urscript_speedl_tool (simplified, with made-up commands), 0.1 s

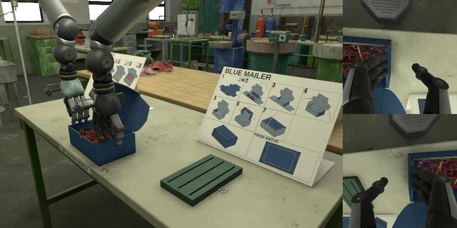R -182 345 755, 7 100 -1, -66 5 75, 54, tips 0 -37 145, 23 33 145, 0 35 147, -23 35 147. L -363 344 957, 0 100 7, -67 -5 74, 55, tips 0 37 145, 23 -34 145, 0 -35 147, -23 -35 147. Base. Camera 1220, 0 33 94, 100 1 0

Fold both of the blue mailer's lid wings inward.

right: speedl(in_tool([-0.055, 0.010, -0.011, 0.00, 0.00, 0.00]), a=5)
right: rq_move(145)
right: set_thumb([0.000, 0.000, 0.000])
right: set_index([0.000, 0.000, 0.000])
right: set_middle([0.000, 0.000, 0.000])
right: set_ring([0.000, 0.000, 0.000])
left: speedl(in_tool([-0.058, 0.015, -0.006, -0.01, -0.01, -0.07]), a=5)
left: rq_move(143)
left: set_thumb([0.000, 0.000, 0.000])
left: set_index([0.000, 0.000, 0.000])
left: set_middle([0.000, 0.000, 0.000])
left: set_ring([0.000, 0.000, 0.000])
set_base([0.000, 0.000, 0.00])
